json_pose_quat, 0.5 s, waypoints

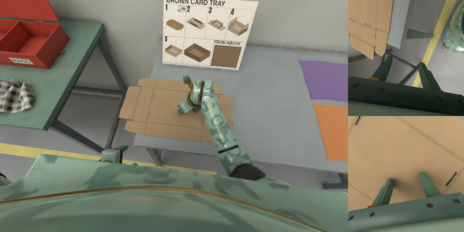R 468 -5 798, 24 24 -94, 71 -70 0, 60. L 206 205 840, 51 0 -86, -86 -1 -51, 60. Base. Head 7 63. Camera 113 7 1400, 45 5 -89, 12 -99 0
{"right": {"position": [0.468, -0.005, 0.798], "rotation": [0.065, -0.908, -0.382, -0.158], "gripper": 0.060}, "left": {"position": [0.206, 0.205, 0.840], "rotation": [0.188, -0.684, 0.679, -0.187], "gripper": 0.060}, "base": [0.000, 0.000, 0.000], "head": [0.120, 1.099]}

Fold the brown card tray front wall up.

{"right": {"position": [0.466, -0.004, 0.797], "rotation": [0.070, -0.908, -0.382, -0.156]}}
